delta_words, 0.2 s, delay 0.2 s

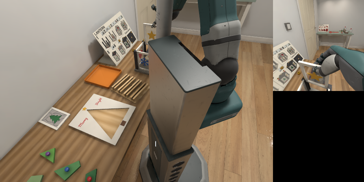R 73 455 986, -59 73 34, 50 0 87, 3, tips 16 36 124, 21 54 126, 4 54 125. Base. Camera 1567, -7 74 67, 100 9 0

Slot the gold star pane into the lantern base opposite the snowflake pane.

R right 2 down 47 away 1 tipaway 0 close 3t503516494i499488495m500496498 B500500500
